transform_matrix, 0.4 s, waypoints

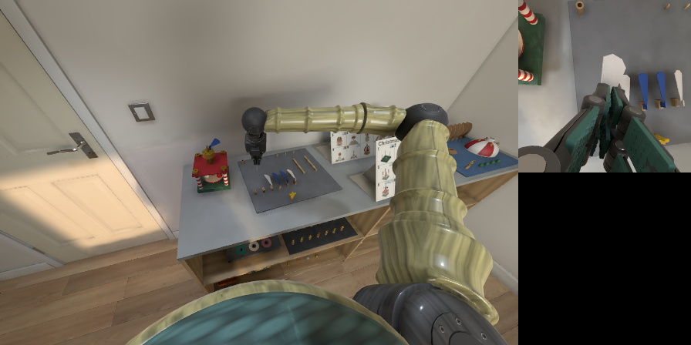R 707 -237 1012, 31 -14 -94, -40 -92 1, 2. Base. Head -21 42. Camera 128 -30 1489, 69 -26 -68, -35 -94 0
matrix: 0.864 -0.398 0.308 0.707 -0.372 -0.918 -0.140 -0.237 0.338 0.006 -0.941 1.012; gripper: 0.002
base: 0.000 0.000 0.000
head: -0.359 0.741

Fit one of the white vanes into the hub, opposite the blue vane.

matrix: 0.470 -0.868 0.164 0.732 -0.812 -0.497 -0.306 -0.197 0.346 0.011 -0.938 1.044; gripper: 0.000
